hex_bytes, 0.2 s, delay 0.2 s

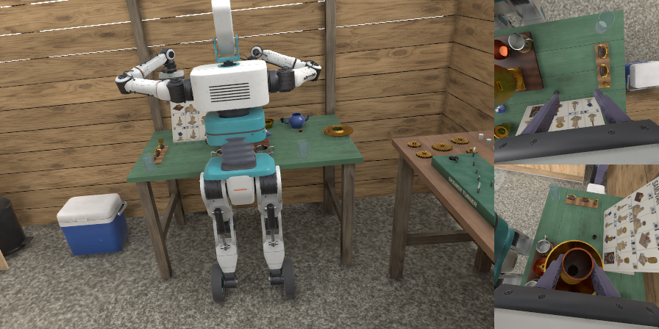R -115 565 1988, -51 86 0, 0 0 100, 57. L -455 576 2028, 0 100 0, -100 0 0, 84. Base. Camera 1619, -4 45 89, 100 10 0

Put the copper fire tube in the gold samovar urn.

7E3801836800800800A4680080080080080080058D800800800
